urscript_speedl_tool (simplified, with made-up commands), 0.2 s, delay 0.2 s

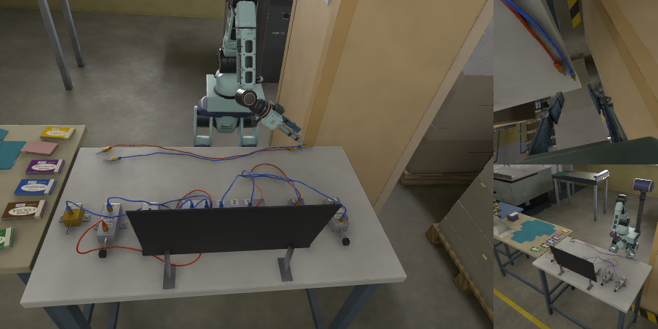R 283 805 1076, 81 58 7, -8 -1 100, 58. Base. Camera 1809, 6 68 73, 100 -9 0

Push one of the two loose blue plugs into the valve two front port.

speedl(in_tool([0.008, 0.001, 0.057, -0.01, -0.01, -0.01]), a=5)
rq_move(202)
set_base([0.000, 0.000, 0.00])
